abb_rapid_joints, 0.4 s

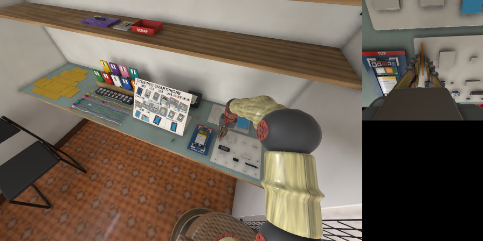R joints -23 20 35 78 0 46 14, 601 245 829, 0 0 -100, 15 -99 0, 15. Torso joints 130. Camera 42 233 1613, 52 31 -79, 52 -86 0
MoveAbsJ [-23.1,20.2,35.2,77.9,0.2,46.1,14.3], vmax, fine, tool0;
g_MoveTo 14.8;
Set_torso [129.7];

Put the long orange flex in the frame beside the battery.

g_MoveTo 0.0;
